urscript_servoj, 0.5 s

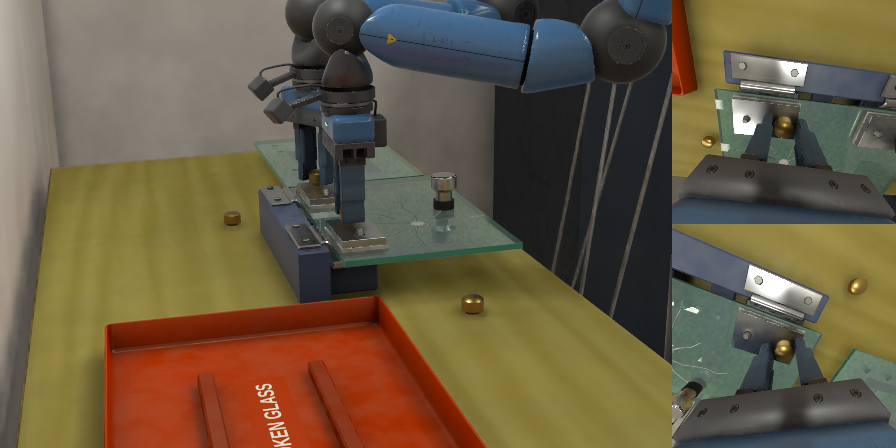R joints -14 5 96 0 -101 163, 455 -120 90, 0 0 -100, 53 -85 0, 33. L joints -21 8 93 0 -100 -162, 456 70 90, 0 1 -100, -6 -100 -1, 33. Torso joints 845. Base. Camera 739 1279 454, -20 -93 -30, -97 22 -3
servoj([-0.2508, 0.0869, 1.6689, -0.0006, -1.7550, 2.8367]) # right
rq_move(166) # right
servoj([-0.3722, 0.1324, 1.6145, -0.0045, -1.7505, -2.8263]) # left
rq_move(167) # left
set_torso([0.845])
set_base([0.000, 0.000, 0.0000])

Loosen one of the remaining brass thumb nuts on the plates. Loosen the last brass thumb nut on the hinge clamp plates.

servoj([-0.2501, 0.0876, 1.6696, -0.0012, -1.7560, 2.9299]) # right
rq_move(221) # right
servoj([-0.3710, 0.1265, 1.6214, 0.0013, -1.7450, -2.9225]) # left
rq_move(221) # left
set_base([0.000, 0.000, 0.0001])
